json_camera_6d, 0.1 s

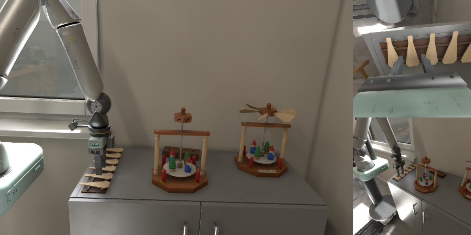R -256 170 950, -5 96 29, -2 -29 96, 46. Camera 492, 5 -96 -29
{"arm": {"position": [-0.256, 0.170, 0.950], "rotation": [-0.998, -0.041, -0.037, -0.024, -0.288, 0.957], "gripper": 0.046}}

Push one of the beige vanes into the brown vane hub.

{"arm": {"position": [-0.256, 0.177, 0.953], "rotation": [-0.999, -0.041, -0.036, -0.023, -0.289, 0.957], "gripper": 0.046}}
